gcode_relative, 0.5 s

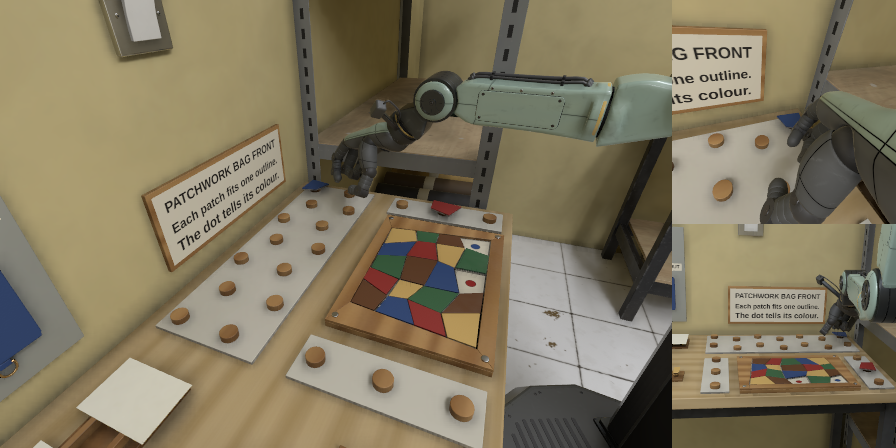R 599 -278 48, 42 18 -89, 43 -90 1, 29, tips 22 23 129, 22 90 130, 8 52 89, -13 48 80. Base. Camera 606 403 384, 2 -85 -53, -100 1 -4

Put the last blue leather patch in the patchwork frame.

G91 G1 X29.9 Y-51.6 Z5.5 A0.7 B-0.8 C-26.0 S29.6
